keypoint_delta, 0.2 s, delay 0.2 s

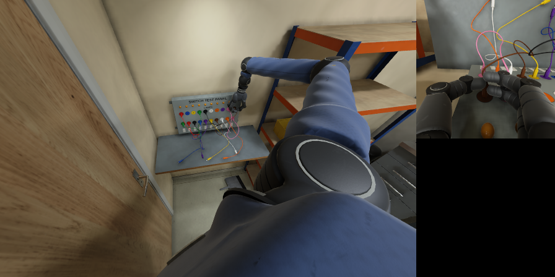R 219 662 934, -9 99 6, -98 -7 -18, 0, tips 0 -11 158, 15 4 159, -15 13 161. Base. Head -44 46. Camera 915, 0 72 69, 100 0 0

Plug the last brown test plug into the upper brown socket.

R500501502522503506476499497t500485500i500519501m500510499 B500500501
